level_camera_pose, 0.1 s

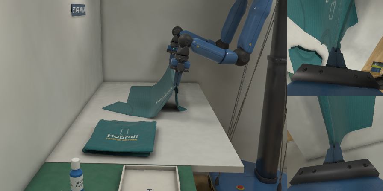R 199 376 2193, -17 99 1, -98 -17 4, 4. L 172 376 1568, -17 98 1, 98 17 -4, 5. Base. Camera 559, 0 27 96, 100 0 0
R550594798483599501402483504004 L543594642483598501598517496005 B500500500

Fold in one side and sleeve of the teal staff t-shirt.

R550594798483599501402483504006 L543594642482598501598518496000
